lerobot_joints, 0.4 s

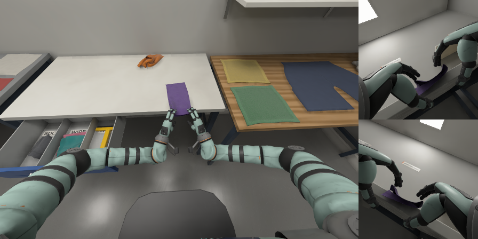R joints 45 42 -81 95 -60 -80 162, 524 -77 813, 86 42 -30, 33 0 95, 62, tips 13 2 105, 18 76 105, 3 77 105. L joints 52 30 -87 89 -50 -87 159, 524 -3 811, 86 -42 -30, -33 0 -95, 62, tips 13 -2 104, 18 -76 105, 3 -77 105. Torso joints 201. Base. Head -3 45. Camera 165 -5 1309, 57 -4 -82, -5 -100 1
{"right_j1.pos": 45.2, "right_j2.pos": 41.9, "right_j3.pos": -81.2, "right_j4.pos": 95.2, "right_j5.pos": -59.7, "right_j6.pos": -80.4, "right_j7.pos": 162.0, "right_grip.pos": 76, "right_thumb_x.pos": 12.8, "right_thumb_y.pos": 2.4, "right_thumb_z.pos": 104.8, "right_index_x.pos": 17.8, "right_index_y.pos": 76.3, "right_index_z.pos": 105.2, "right_middle_x.pos": 3.5, "right_middle_y.pos": 76.9, "right_middle_z.pos": 105.2, "left_j1.pos": 51.8, "left_j2.pos": 29.5, "left_j3.pos": -87.2, "left_j4.pos": 88.5, "left_j5.pos": -50.3, "left_j6.pos": -87.2, "left_j7.pos": 158.6, "left_grip.pos": 76, "left_thumb_x.pos": 12.5, "left_thumb_y.pos": -2.3, "left_thumb_z.pos": 104.4, "left_index_x.pos": 17.9, "left_index_y.pos": -76.4, "left_index_z.pos": 105.3, "left_middle_x.pos": 3.4, "left_middle_y.pos": -76.6, "left_middle_z.pos": 104.9, "t1.pos": 200.5, "forward.pos": 0.0, "left.pos": 0.0, "turn_left.pos": 0.0, "pan.pos": -3.0, "tilt.pos": 45.1}

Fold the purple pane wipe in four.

{"right_j1.pos": 47.2, "right_j2.pos": 40.6, "right_j3.pos": -80.4, "right_j4.pos": 90.8, "right_j5.pos": -59.9, "right_j6.pos": -78.0, "right_j7.pos": 163.8, "right_grip.pos": 77, "right_thumb_x.pos": 12.9, "right_thumb_y.pos": 2.1, "right_thumb_z.pos": 104.8, "right_index_x.pos": 17.8, "right_index_y.pos": 76.4, "right_index_z.pos": 105.2, "right_middle_x.pos": 3.4, "right_middle_y.pos": 77.6, "right_middle_z.pos": 105.2, "left_j1.pos": 54.4, "left_j2.pos": 28.6, "left_j3.pos": -87.4, "left_j4.pos": 84.1, "left_j5.pos": -49.5, "left_j6.pos": -85.5, "left_j7.pos": 161.3, "left_grip.pos": 77, "left_thumb_x.pos": 12.6, "left_thumb_y.pos": -2.0, "left_thumb_z.pos": 104.3, "left_index_x.pos": 17.8, "left_index_y.pos": -76.6, "left_index_z.pos": 105.3, "left_middle_x.pos": 3.5, "left_middle_y.pos": -76.8, "left_middle_z.pos": 104.9, "t1.pos": 200.8, "forward.pos": -0.1, "left.pos": 0.0, "turn_left.pos": 0.0, "pan.pos": -3.0, "tilt.pos": 45.1}
